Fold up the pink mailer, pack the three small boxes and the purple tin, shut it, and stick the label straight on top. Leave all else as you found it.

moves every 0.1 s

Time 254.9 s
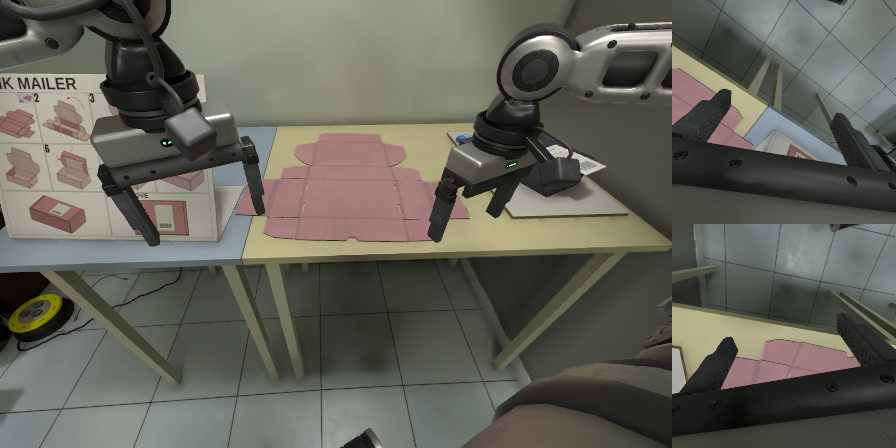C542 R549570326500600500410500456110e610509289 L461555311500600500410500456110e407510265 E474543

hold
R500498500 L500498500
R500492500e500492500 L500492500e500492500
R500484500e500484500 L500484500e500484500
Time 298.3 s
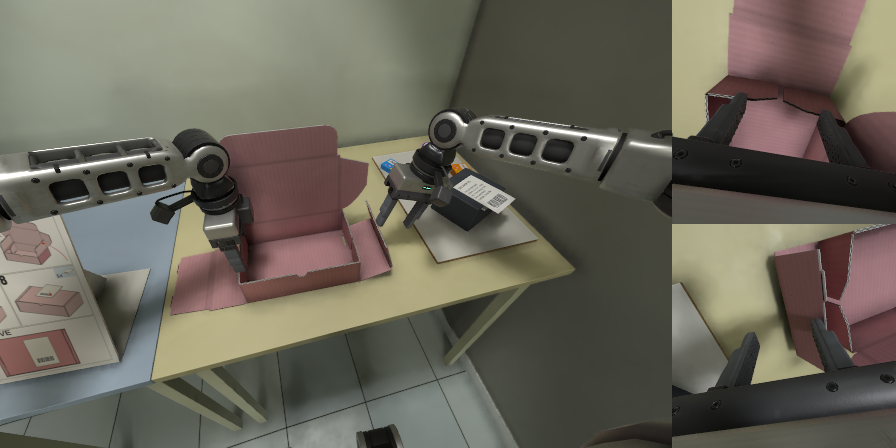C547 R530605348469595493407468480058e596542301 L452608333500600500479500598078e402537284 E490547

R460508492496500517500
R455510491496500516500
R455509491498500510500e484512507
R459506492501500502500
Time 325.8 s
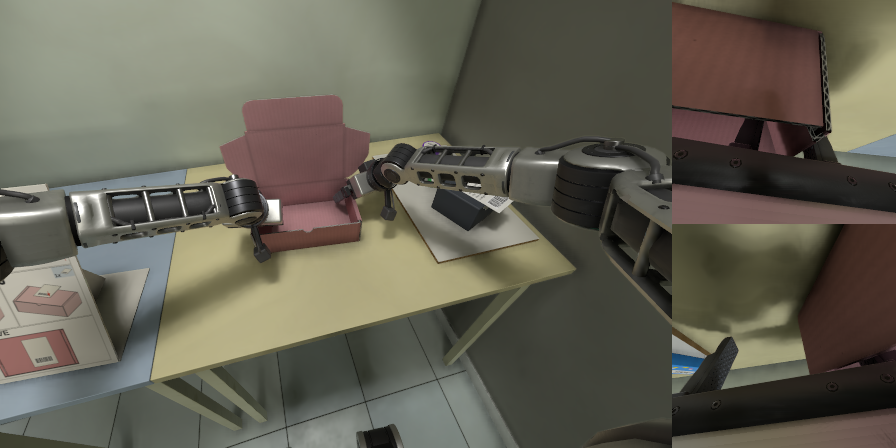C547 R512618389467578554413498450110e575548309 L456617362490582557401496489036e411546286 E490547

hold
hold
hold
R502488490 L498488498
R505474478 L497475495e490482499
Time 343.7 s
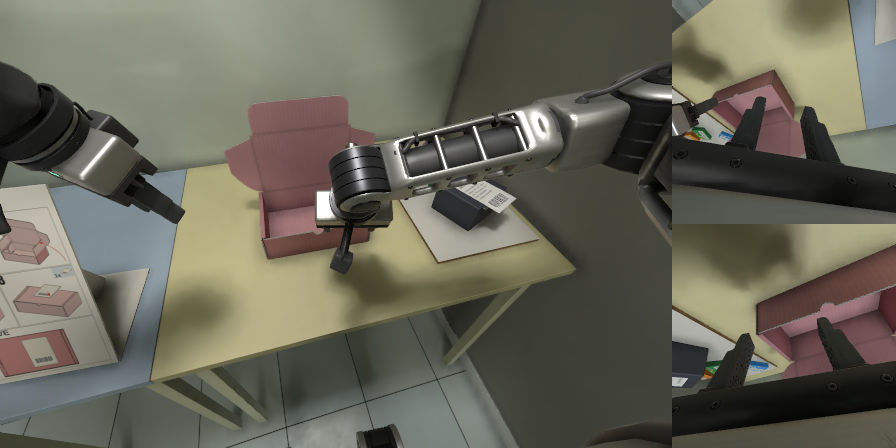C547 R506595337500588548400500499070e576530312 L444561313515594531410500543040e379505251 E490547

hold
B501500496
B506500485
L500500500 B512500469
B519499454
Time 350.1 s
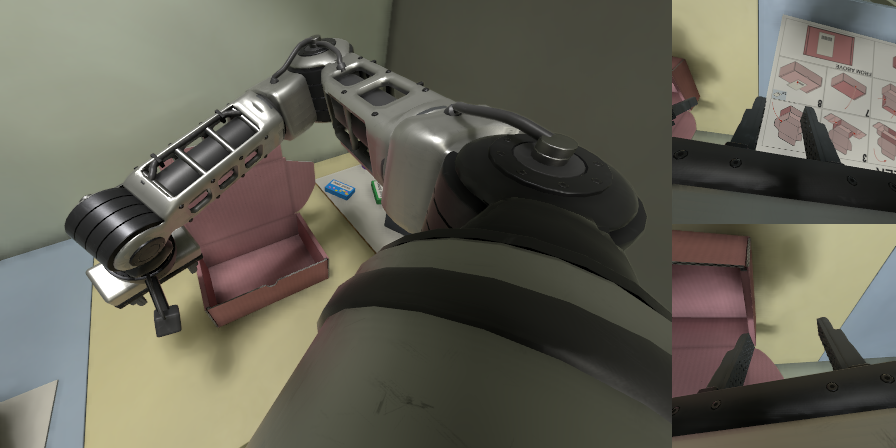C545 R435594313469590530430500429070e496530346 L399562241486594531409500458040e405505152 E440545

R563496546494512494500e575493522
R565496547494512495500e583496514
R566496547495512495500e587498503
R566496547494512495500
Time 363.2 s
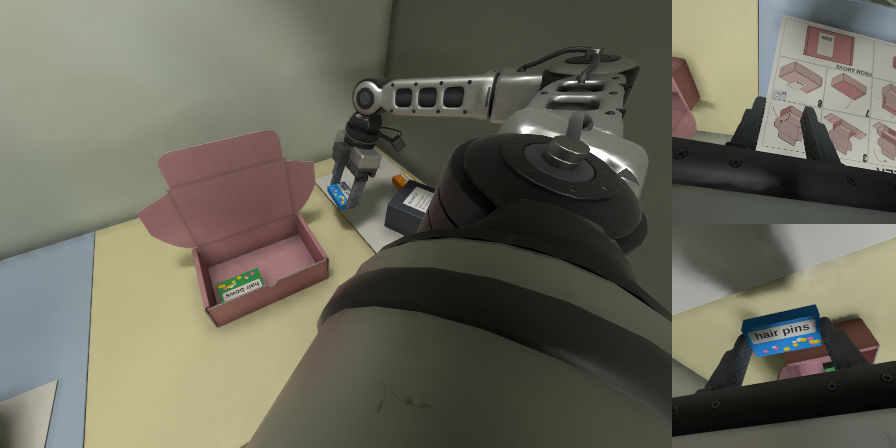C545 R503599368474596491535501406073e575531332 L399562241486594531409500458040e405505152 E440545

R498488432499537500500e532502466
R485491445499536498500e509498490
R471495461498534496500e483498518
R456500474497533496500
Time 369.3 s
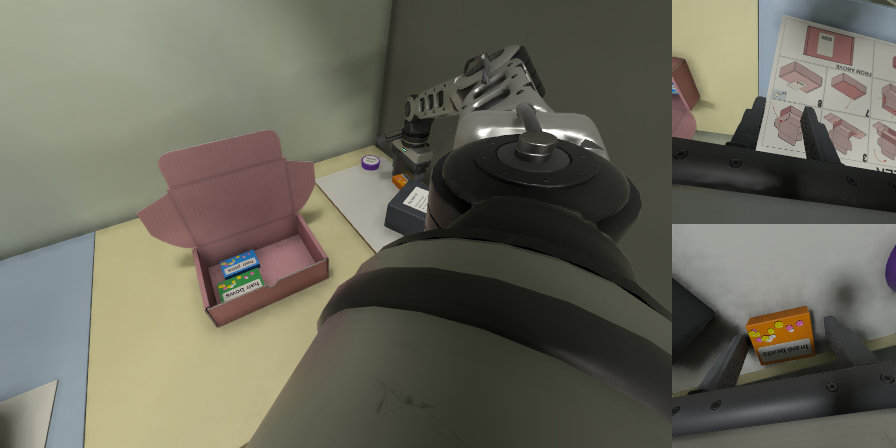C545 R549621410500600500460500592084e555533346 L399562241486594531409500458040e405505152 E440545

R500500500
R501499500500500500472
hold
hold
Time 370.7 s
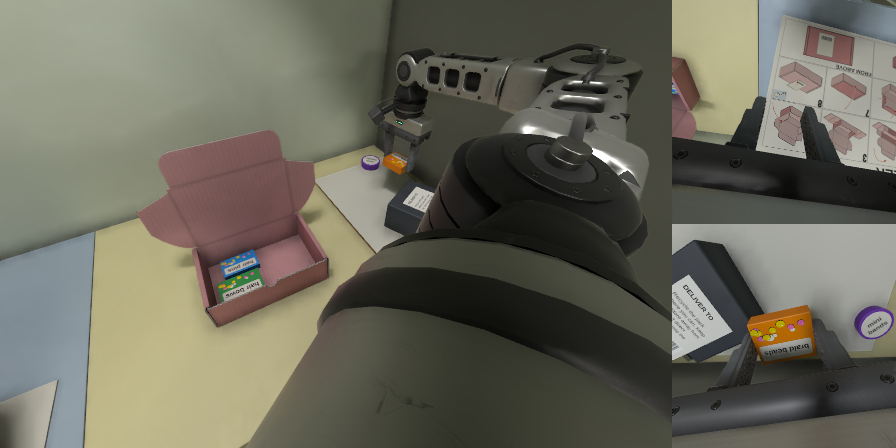C545 R537595394500600501430499572058e573531334 L399562241486594531409500458040e405505152 E440545

R457495437499467500500
R455500432499465500500
R454502430499465500500e505502494
R450503433499465500500
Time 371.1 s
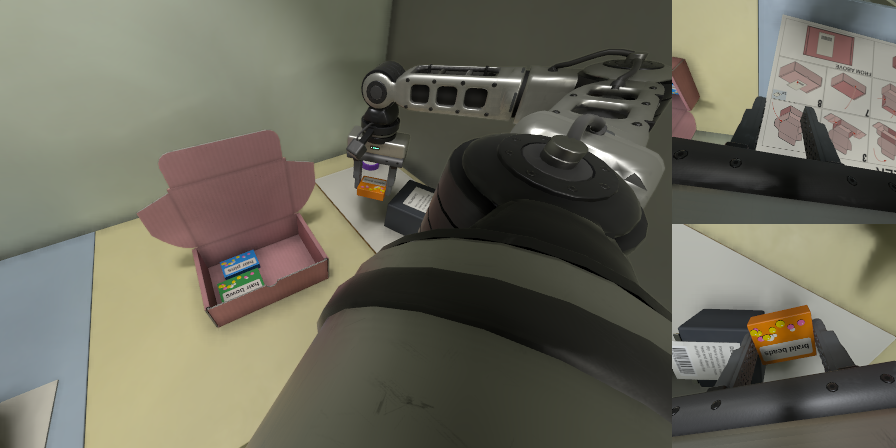C545 R517594367501600502405500530058e579531329 L399562241486594531409500458040e405505152 E440545

R445504439498465500500
R440506445498465500500
R434508450498465500500
R435511455498467500500
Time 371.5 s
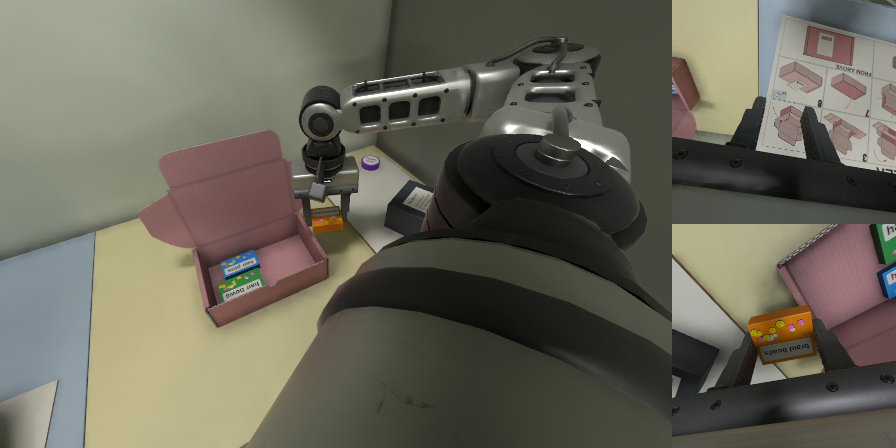C545 R491597345501600501402501479058e566530340 L399562241486594531409500458040e405505152 E440545

R439513460498469500500
R456514470499477500500
R475515482499487501500
R490511492499495501500
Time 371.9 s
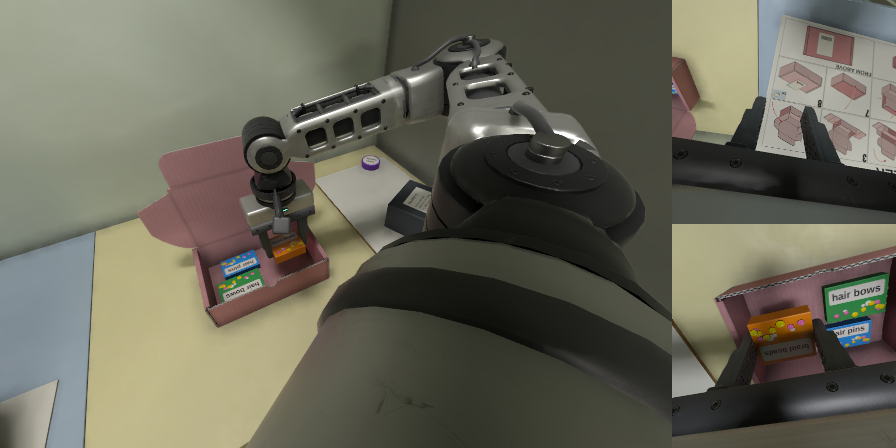C545 R475603334500600500412500452058e544531350 L399562241486594531409500458040e405505152 E440545

hold
hold
hold
R500514499e495498502
R500528499500501500500e491504501
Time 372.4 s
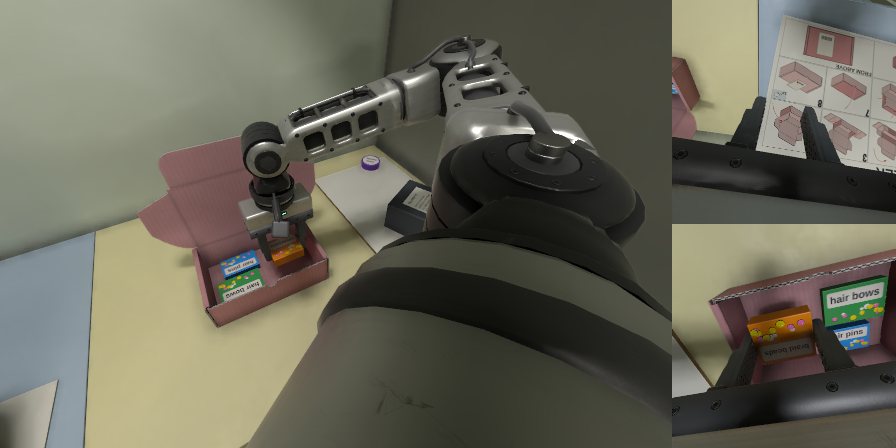C545 R475605334500600500412500452058e542531350 L399562241486594531409500458040e405505152 E440545

R499538500e488509502
R501541499e486509502
R500532499e489509501
R500519500500500500509e494505501
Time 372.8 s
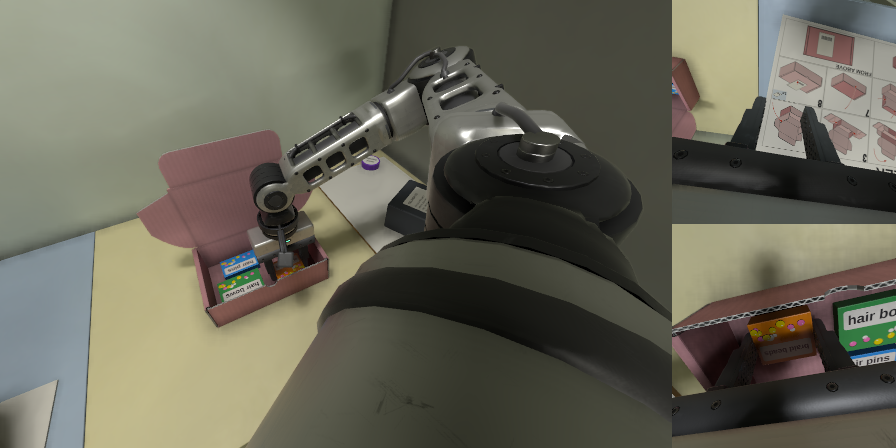C545 R475620334500600500412500453058e537535351 L399562241486594531409500458040e405505152 E440545

R501508500e497503500
hold
hold
hold
hold
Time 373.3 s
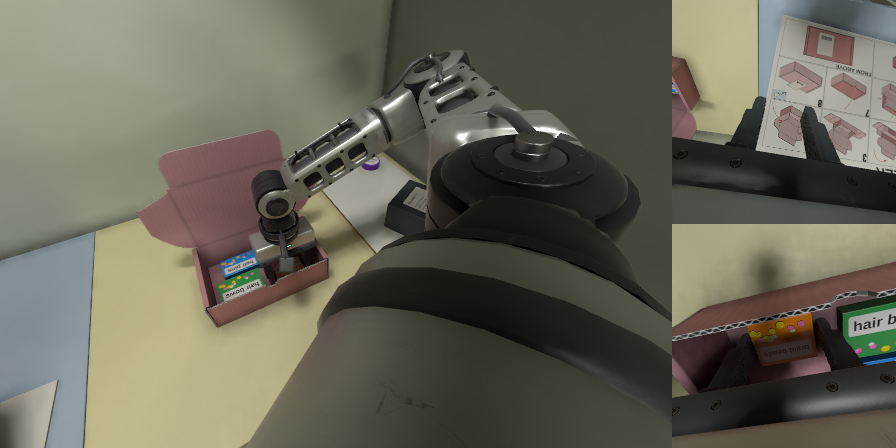C545 R475623334500600500412500453067e537535351 L399562241486594531409500458040e405505152 E440545

R500486500
R500470501
R503453504501501501500
R511446509501502501503
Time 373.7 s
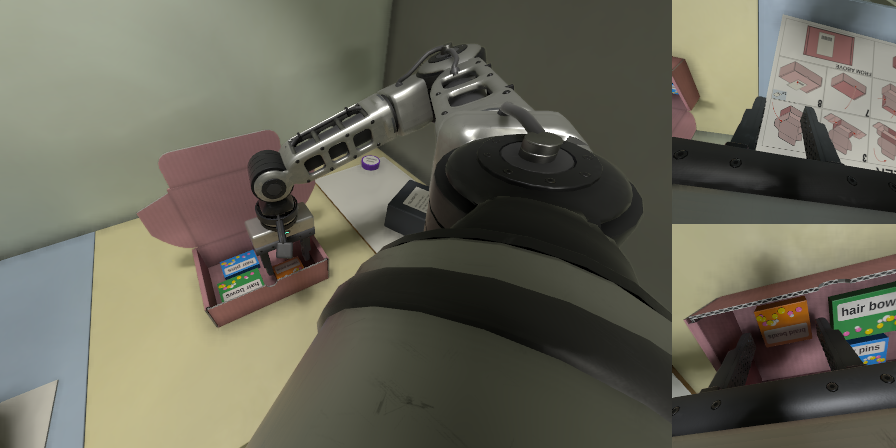C545 R475611334500600500411500453067e542532350 L399562241486594531409500458040e405505152 E440545

R527456522503505501500
R542473536504507501500
R554486546505509502500
R559493550506511502503e558501463
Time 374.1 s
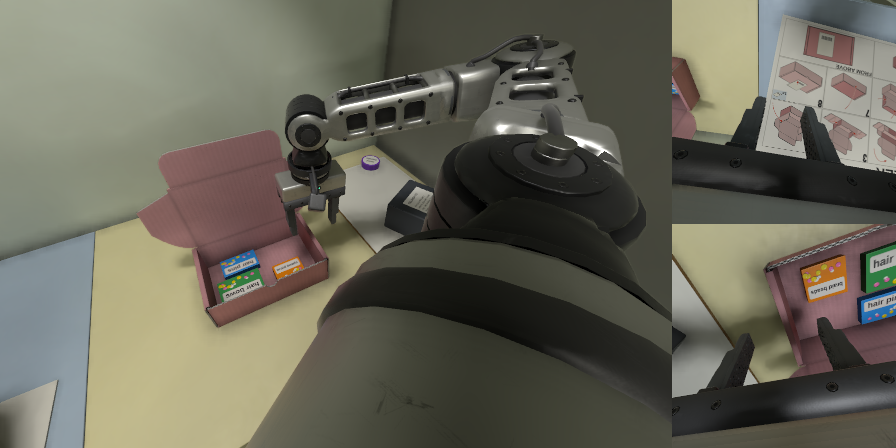C545 R491597348497600506407500462070e564530341 L399562241486594531409500458040e405505152 E440545

R560495551507511502500e549504462
R558495552507511501500e538505466
R550497556507511501500e523503477
R539501561507511501504e506501493
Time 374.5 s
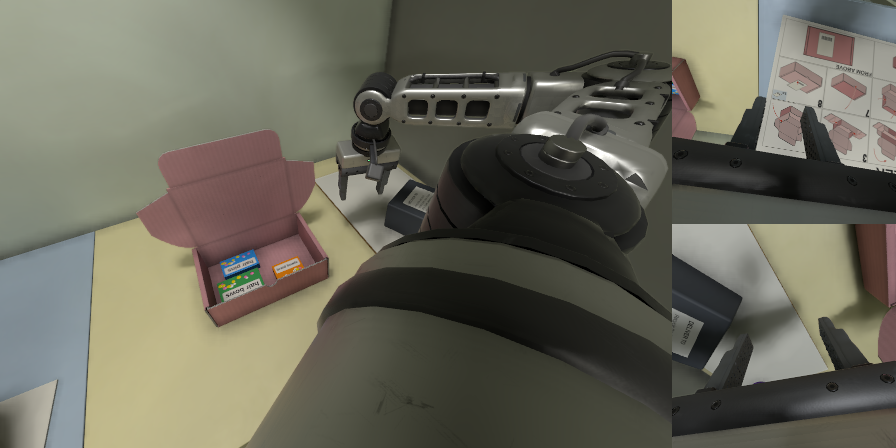C545 R516595370496599516402500478073e580531327 L399561241486594531409500458040e405505152 E440545

R524505569507511501500e490501510
R513508575508511501500
R507509578508511500500
R505510578508511500504
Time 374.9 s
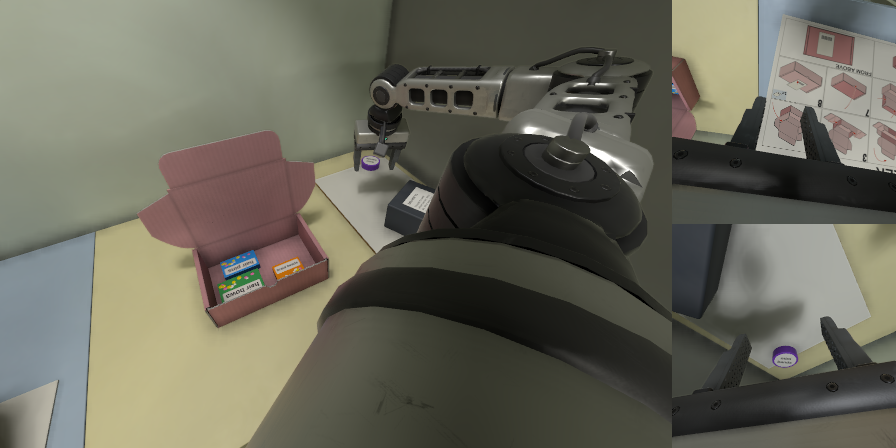C545 R524598397498597525400500492077e573531334 L399562241486594531409500458040e405505152 E440545

R503509572507510500500
R503508565507509499500
R502506555506508499500
R501505544505506500500
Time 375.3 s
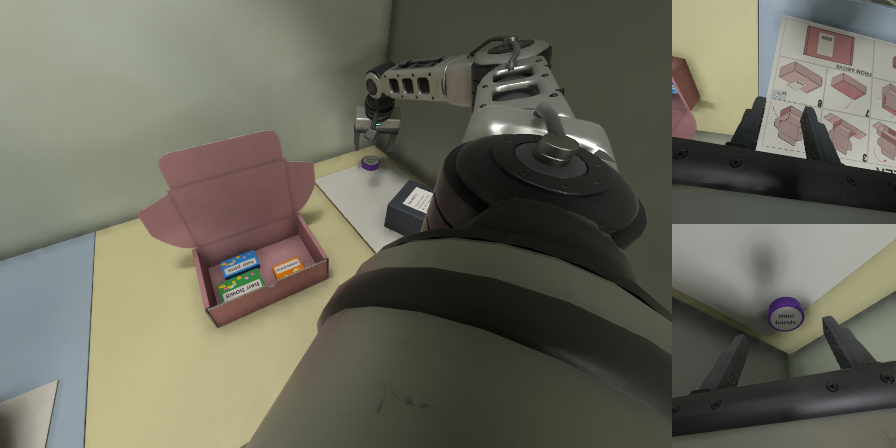C545 R526602426502594534400500507081e554531346 L399562241486594531409500458040e405505152 E440545

R499503529504504500500
R498502513
hold
hold
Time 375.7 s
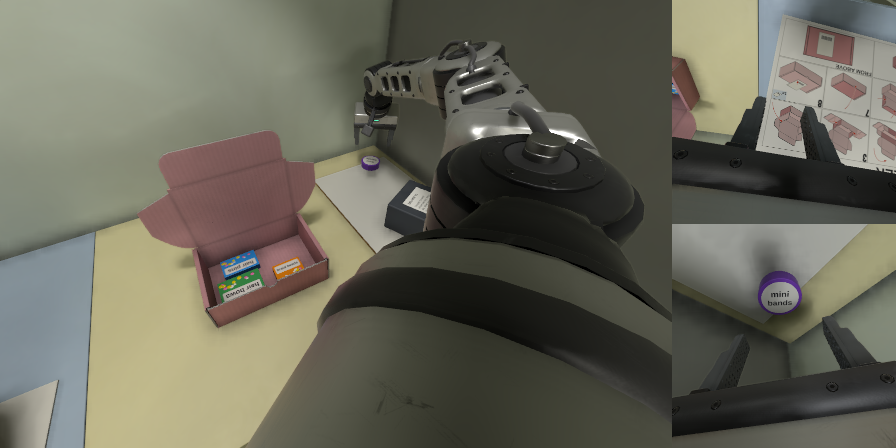C545 R527603436504593537401500512081e545532349 L399562241486594531409500458040e405505152 E440545

R498500500
hold
hold
R499501500
hold
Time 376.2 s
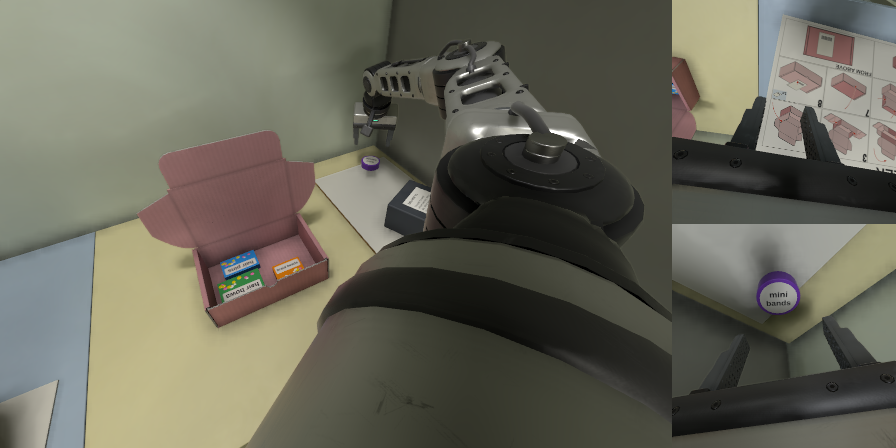C545 R527603436504593537401500511081e545532349 L399562241486594531409500458040e405505152 E440545

hold
hold
R500512501
R501525501
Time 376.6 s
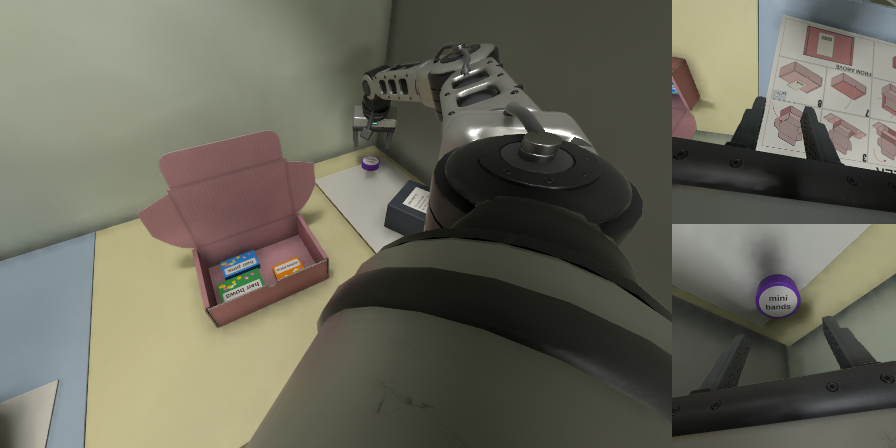C545 R527606436504593537401500511081e544533350 L399562241486594531409500458040e405505152 E440545

R501534501
R500536500
R500528500
R500517500
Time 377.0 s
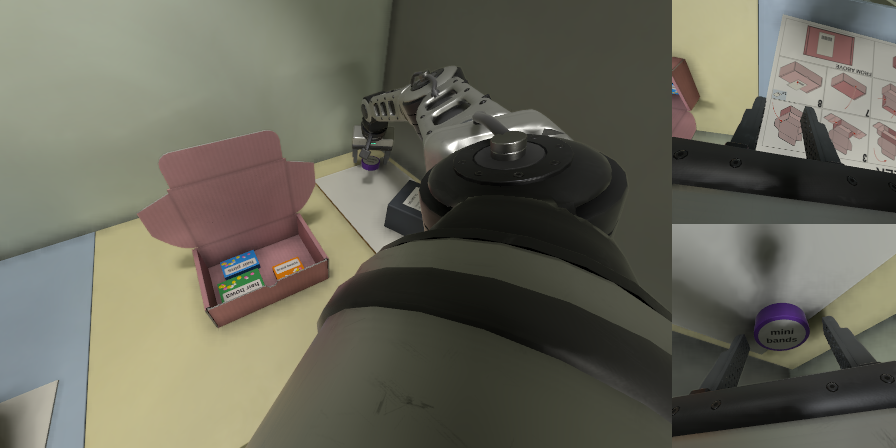C545 R527619436504593537401500511081e537540350 L399562241486594531409500458040e405505152 E440545

R500507500
R500502500
hold
R500500500500500500473
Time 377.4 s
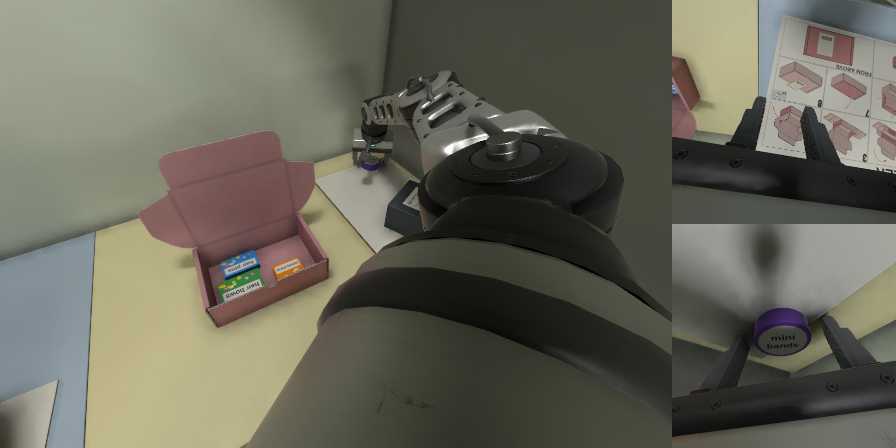C545 R527620436504593537401500511081e536542350 L399562241486594531409500458040e405505152 E440545

hold
hold
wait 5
R501499500
hold
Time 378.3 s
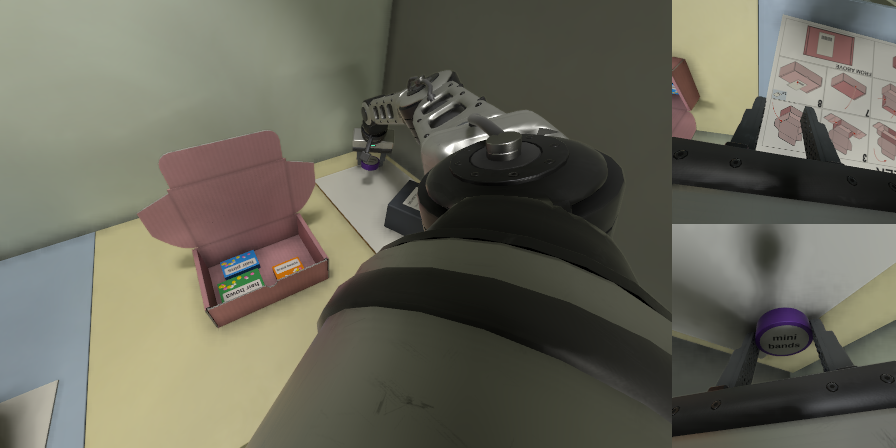C545 R527620436504593537401500511057e536541350 L399562241486594531409500458040e405505152 E440545

hold
hold
R500487500
R499473497
R499468487500498500500
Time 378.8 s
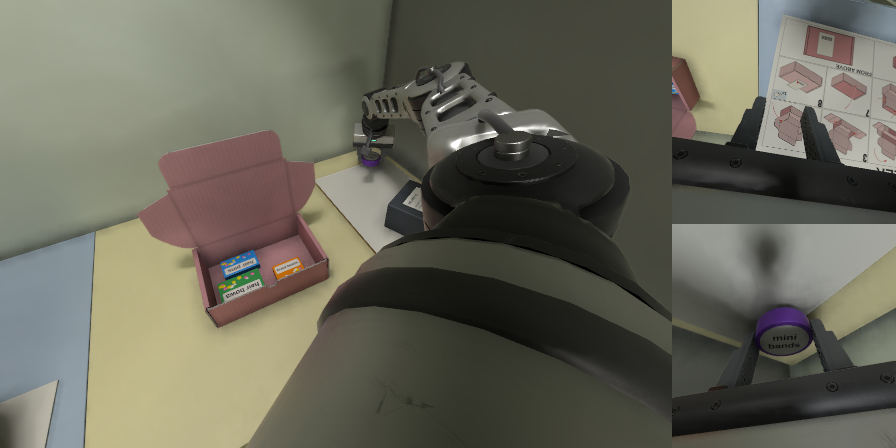C545 R527617436504593537401500511057e541537350 L399562241486594531409500458040e405505152 E440545

R496470477499496500500
R495474469499496500500
R492482458500494500500
R490489449500493500500e544499476
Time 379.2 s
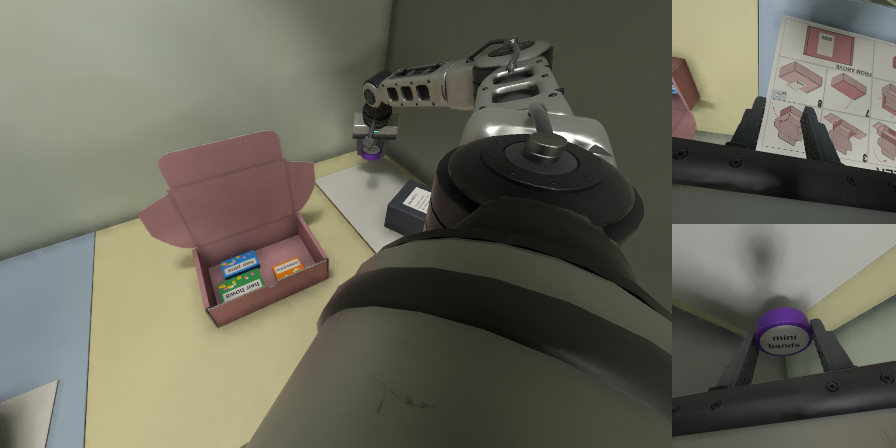C545 R525604423502593537400500505057e560530344 L399562241486594531409500458040e405505152 E440545

R489492441500492500500e541503473
R487492432499490500500e540503470
R485491425499489500500e537501469
R485491422499489500500e530501471
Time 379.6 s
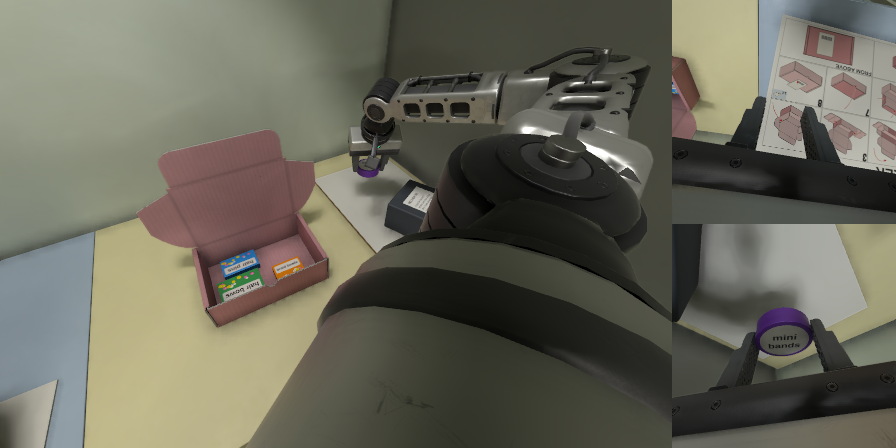C545 R519599395497592538400500491057e577531331 L399561241486594531409500458040e405505152 E440545

R485491422497489500500e523500475
R484491424493489499500e516499482
R476493431492489498500e503500497
R460497446494488499500
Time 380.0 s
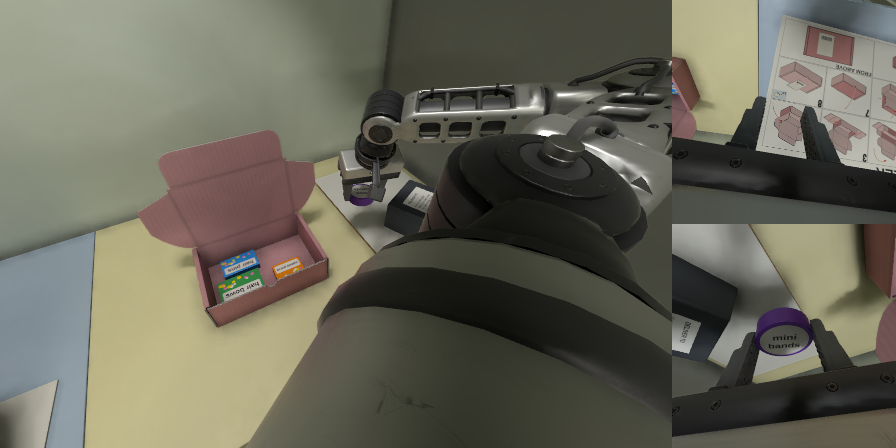C545 R512595364493594532403500476057e583531324 L399562241486594531409500458040e405505152 E440545

R444502462497488500500
R432505475501489500500
R427507483503489501500
R430510486504490502500
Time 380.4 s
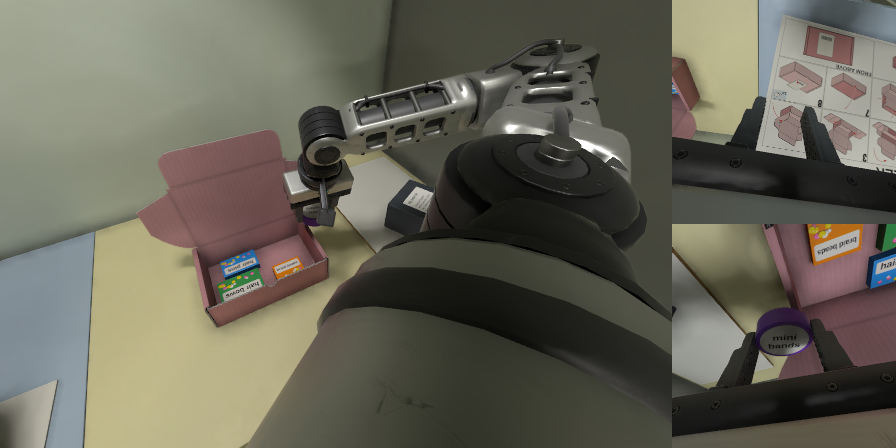C545 R485597352487594531408501460057e562530342 L399561241486594531409500458040e405505152 E440545

R444512489503492502500
R466513493502495502500
R485511497
R496506499
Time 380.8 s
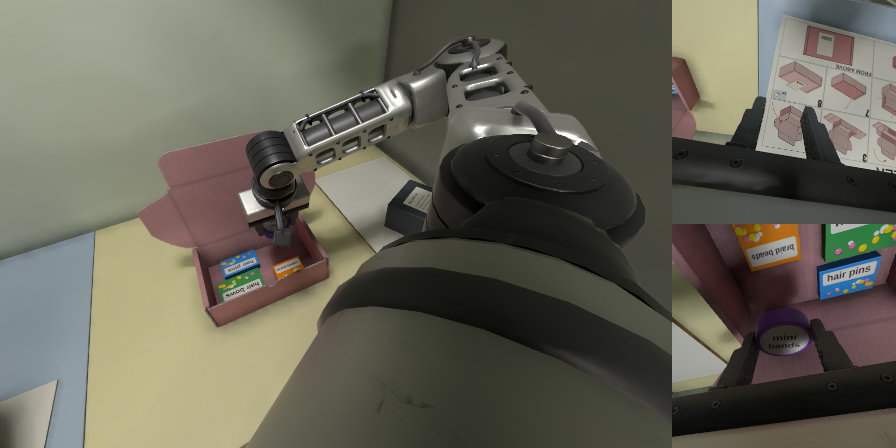C545 R468602348483593533412500453057e545531350 L399561241486594531409500458040e405505152 E440545

hold
hold
hold
hold
R500513500
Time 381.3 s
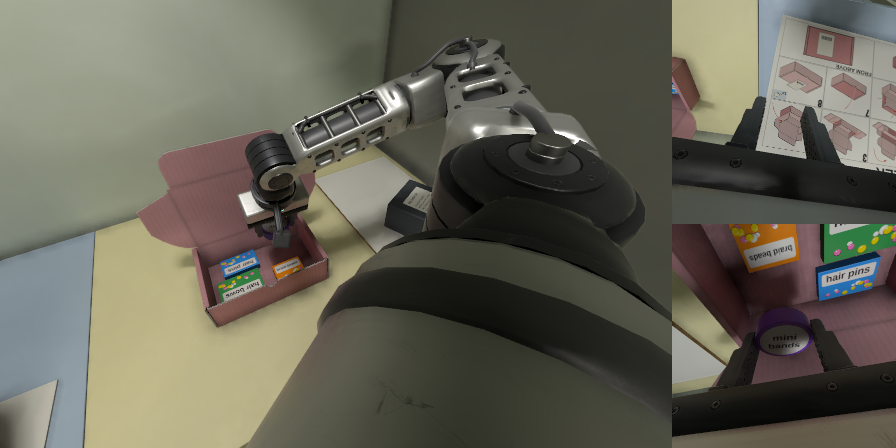C545 R468602349482593533412500453057e544531350 L399561241486594531409500458040e405505152 E440545

R500528499e489504502
R501539499e487505503
R500540500
R501532499
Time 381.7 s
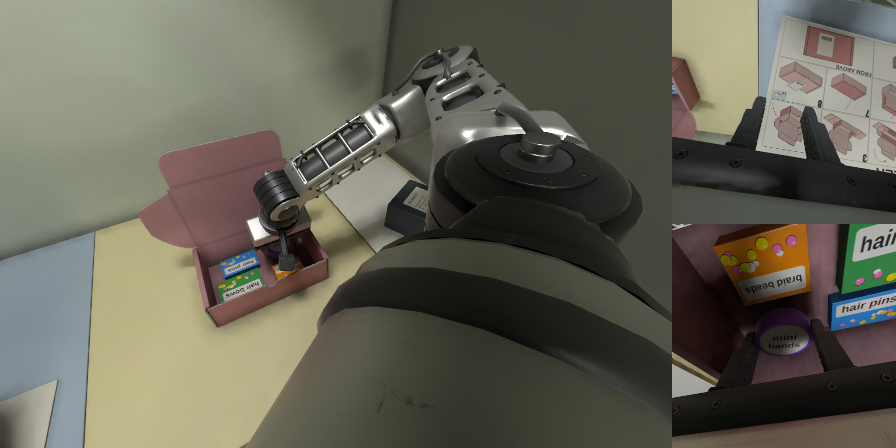C545 R468618348483593533412500453057e539534351 L399562241486594531409500458040e405505152 E440545

R500519499500500500509
R500508500
R500502500
hold
hold
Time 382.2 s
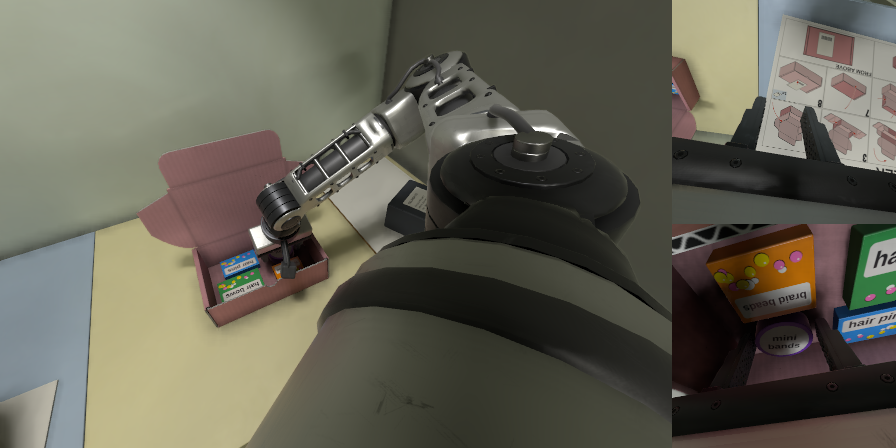C545 R468622348482593533412500453066e537536351 L399562241486594531409500458040e405505152 E440545

hold
R500484500
R499466499500499500496
R494450493500494500500
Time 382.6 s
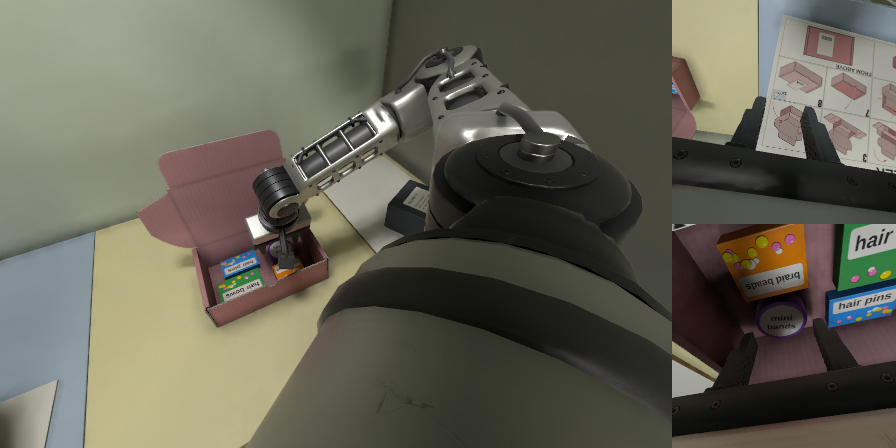C545 R468612348482593533412500452062e540534350 L399562241486594531409500458040e405505152 E440545

R486446482501486500487
R472459463502471501500
R460478446502457502486e473493506
R452490436502449503500e460494506
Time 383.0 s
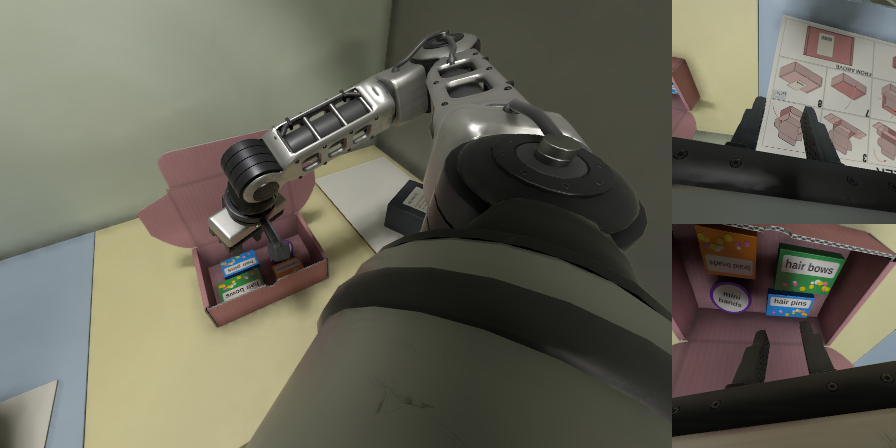C545 R457598334469592525437500422035e537530351 L399562241486594531409500458040e405505152 E440545

R452493436501448503493e455495504
R461495447501458503500
R473496463500471502500
R486499480499485501500
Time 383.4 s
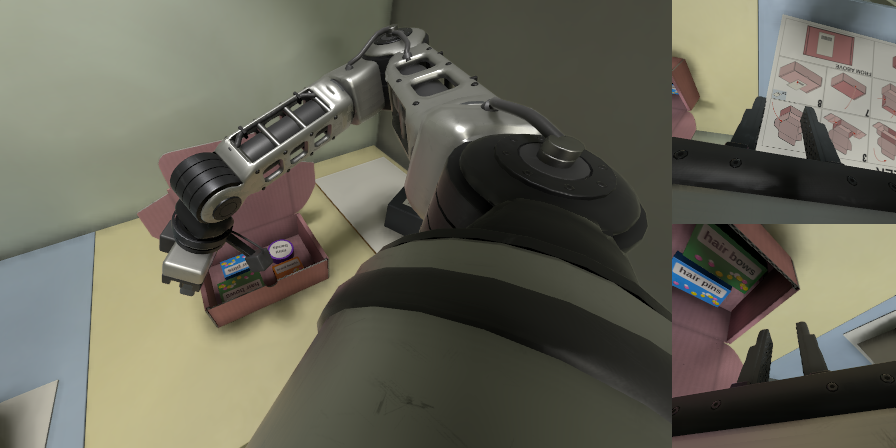C545 R440595310457590502497500400028e520529352 L399562241486594531409500458040e405505152 E440545

R495500494500495501500
hold
hold
hold
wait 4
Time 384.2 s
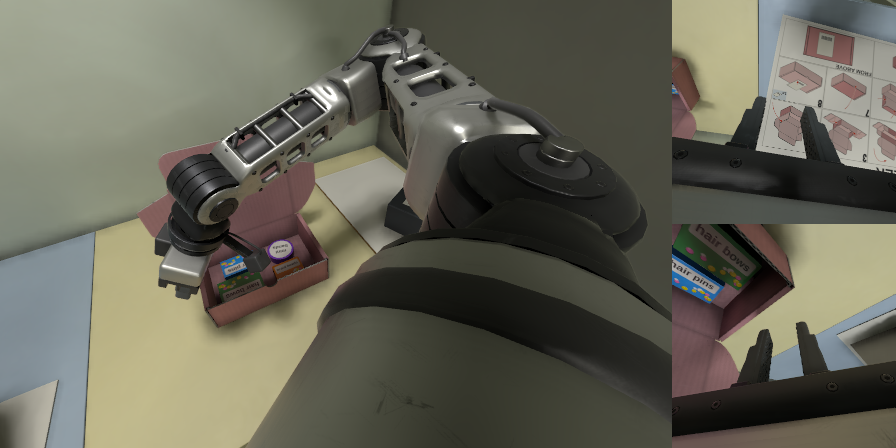C545 R439595310456590501498500400028e519529352 L399562241486594531409500458040e405505152 E440545

B500500497
B498500487
B496500472
R501500501 L501500501 B494500458
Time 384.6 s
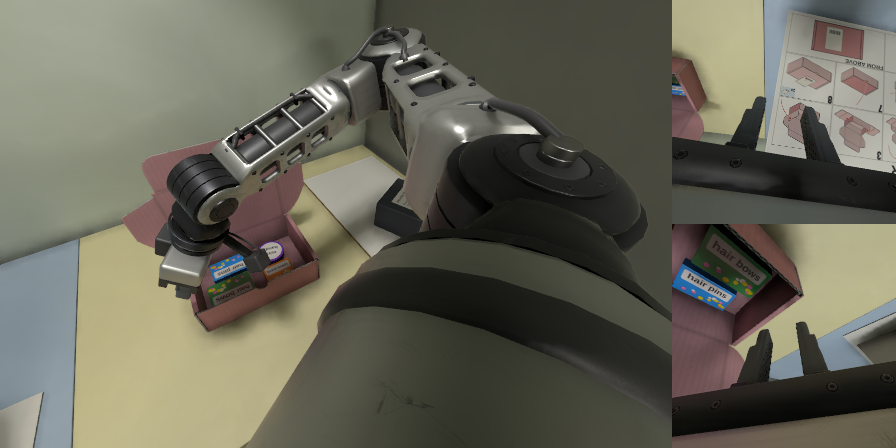C545 R439595310456590501498501400028e517529352 L399562241486594531409500458040e406505150 E440545

B493500446
R501501501 L500500501 B492501437
B491501430
B491501426
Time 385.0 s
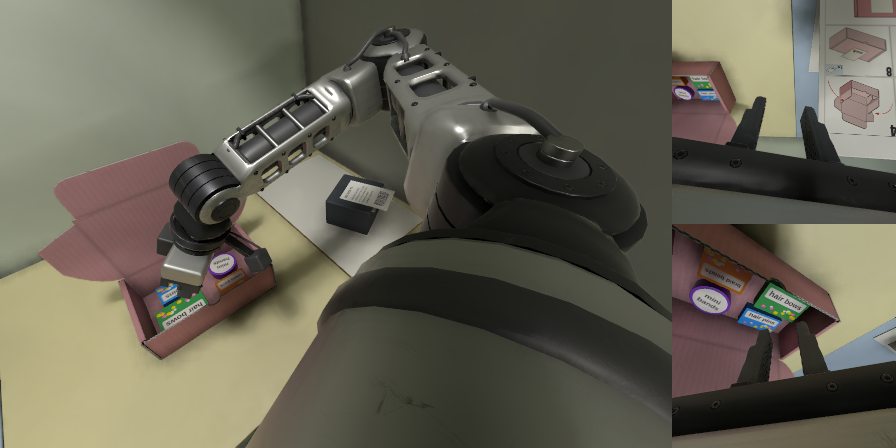C545 R440596310456590501498501400028e516529353 L399562241486594531409500458040e406505149 E440545

B491500426
B491500429
B491501436
B493501444
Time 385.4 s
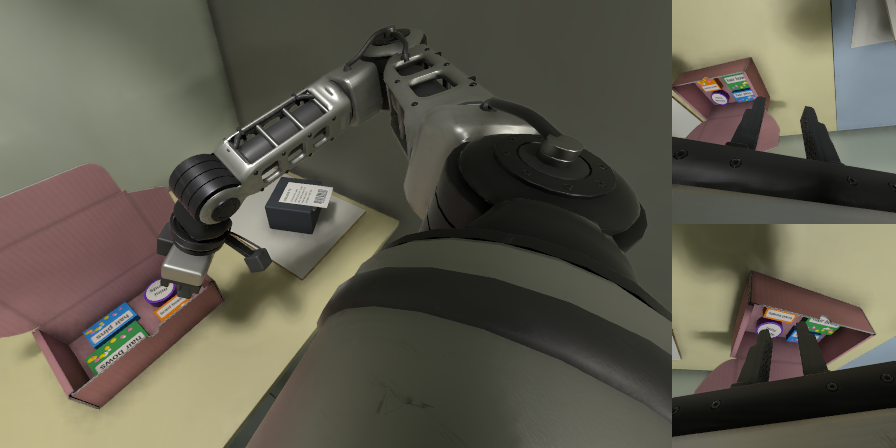C545 R440596310456590501498500400028e517529352 L399562241486594531409500458040e406505150 E440545

B495500455
B496500469
B498500483
R499499498 L500500498
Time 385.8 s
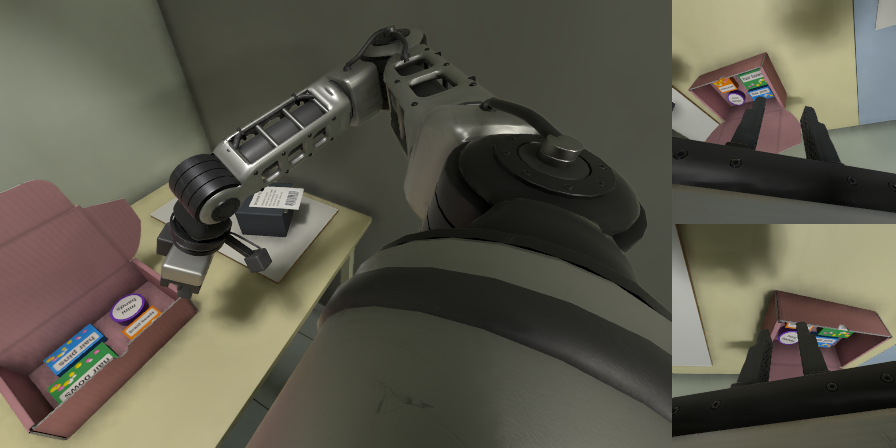C545 R440596310456590501498500400028e520529352 L399562241486594531409500458040e404505152 E440545

hold
hold
hold
hold
hold
